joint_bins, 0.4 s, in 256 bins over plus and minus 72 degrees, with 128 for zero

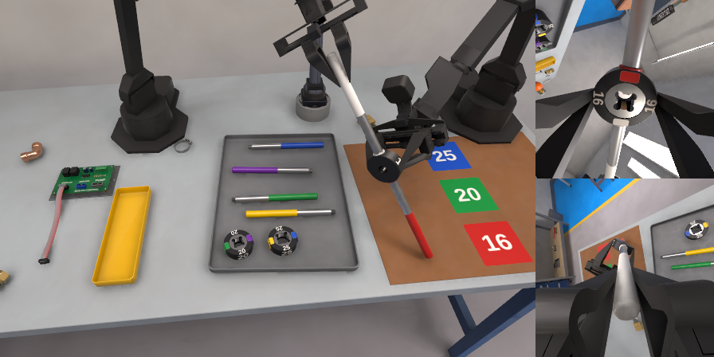R joints 63 13 62 -9 69 -108, 333 -8 325, 40 46 -79, -4 -85 -52, 16. L joints 55 12 125 22 -51 -47, 405 77 192, 79 -62 2, 51 67 54, 59. Camera 839 -132 647, -67 -1 -75, 2 100 -2

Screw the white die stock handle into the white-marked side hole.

128 128 128 127 127 216 21 128 128 128 128 128 128 190
